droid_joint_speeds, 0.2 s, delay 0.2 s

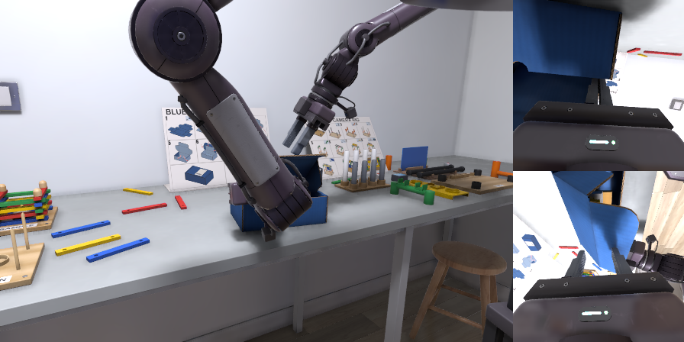R joints 87 1 -120 85 -29 -5 71, 442 171 204, 12 49 -86, -97 -14 -21, 49. L joints -2 40 -70 79 69 -10 53, 430 294 97, 96 17 -22, -18 98 -2, 2. Torso joints 940. Base. Camera -314 363 302, 97 -13 -21, -13 -99 1

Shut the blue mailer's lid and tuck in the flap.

[-0.11, -0.02, -0.11, 0.01, 0.20, -0.32, -0.15, 0.54, 0.00, 0.00, 0.00, 0.00, 0.00, 0.00, 0.00, 1.00, 0.000, 0.000, 0.000, 0.00]
